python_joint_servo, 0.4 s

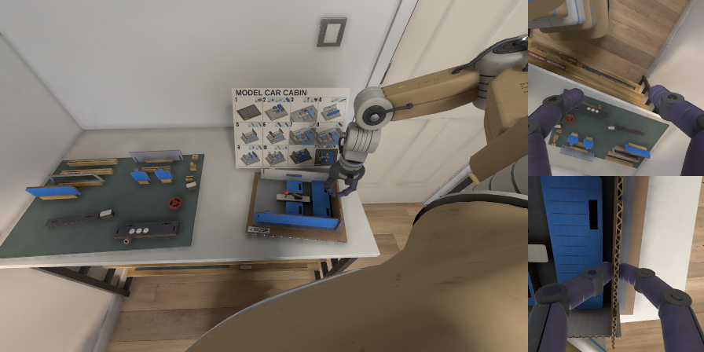R joints 95 68 -125 115 -63 -11 -100, 273 -434 91, -2 -3 -100, -60 -80 4, 0, tips 0 -8 146, 0 7 146. L joints 10 143 48 129 -76 73 69, 180 297 503, 0 1 -100, 4 100 1, 60, tips 0 39 146, 0 -38 146. Torso joints 587. Base. Head -31 52. Camera 79 -41 650, 53 -32 -78, -52 -85 0
right.servo_j([1.664, 1.195, -2.181, 1.999, -1.105, -0.197, -1.738])
right.gripper.move(0.000)
right.move_thumb(0.000, -0.008, 0.146)
right.move_index(0.000, 0.007, 0.146)
left.servo_j([0.174, 2.495, 0.845, 2.260, -1.327, 1.282, 1.201])
left.gripper.move(0.060)
left.move_thumb(0.000, 0.039, 0.146)
left.move_index(0.000, -0.038, 0.146)
torso.move(0.587)
base.move(0.000, 0.000, 0.000)
head.move(-0.549, 0.900)

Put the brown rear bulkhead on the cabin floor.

right.servo_j([1.662, 1.196, -2.181, 2.002, -1.104, -0.200, -1.736])
right.gripper.move(0.006)
right.move_thumb(0.000, -0.013, 0.146)
right.move_index(0.000, 0.012, 0.147)
